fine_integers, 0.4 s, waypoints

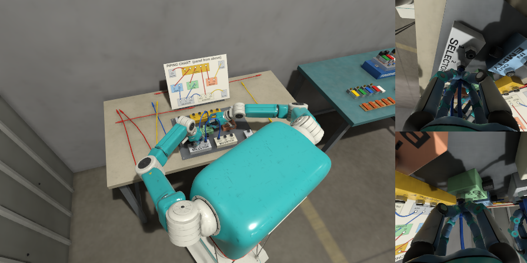R 503 -222 69, 56 46 -69, -5 85 53, 1, tips 0 -2 119, 6 0 122, 0 12 121, -12 0 121. L 442 -88 75, 1 -37 -93, 67 69 -27, 5, tips 0 7 121, 8 0 122, 0 -11 124, -10 0 123. Base. Camera -122 362 1075, 48 -38 -79, -61 -79 1
50323,-22179,6922,1580,24480,7144,66,0,-222,11882,588,0,12167,0,1184,12084,-1236,0,12088,44176,-8784,7548,10563,27595,-5271,493,0,691,12147,780,0,12170,0,-1142,12357,-1023,0,12271,0,0,0

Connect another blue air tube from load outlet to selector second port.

50301,-22186,6886,1616,24489,7172,4511,0,-2847,12148,3022,0,12407,0,2990,12352,-2947,0,12343,44157,-8896,7373,10594,27710,-5127,1650,0,1490,12128,1584,0,12182,0,-1870,12316,-1786,0,12228,42,-1,-1
